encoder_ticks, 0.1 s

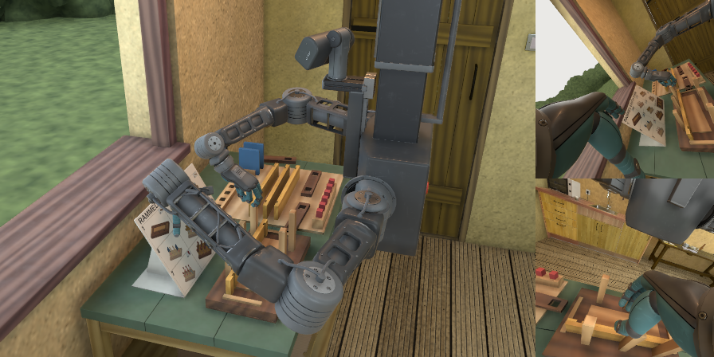R joints 95 26 -101 87 127 -103 -100, 432 -112 234, -4 -24 -97, -97 24 -2, 25, tips 15 27 125, 23 67 125, 6 67 125, -10 40 66. L joints 95 85 -73 107 128 -68 -37, 470 328 433, 13 -23 -96, -48 84 -26, 96, tips 15 12 123, 21 -106 124, 4 -106 125, -13 -107 122. Torso joints 397. Base. Camera -53 1332 1104, 25 -85 -46, -96 -28 0
3127,2344,901,3035,3488,873,909,25,15,27,125,23,67,125,6,67,125,-10,40,66,3127,3019,1221,3269,3503,1274,1626,96,15,12,123,21,-106,124,4,-106,125,-13,-107,122,397,0,0,2048

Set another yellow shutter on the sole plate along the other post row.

3121,2449,900,3058,3502,927,998,25,15,27,124,23,67,125,6,67,125,-10,40,66,3126,3020,1221,3270,3503,1274,1626,96,15,12,123,21,-106,124,4,-106,125,-13,-107,122,398,0,0,2048
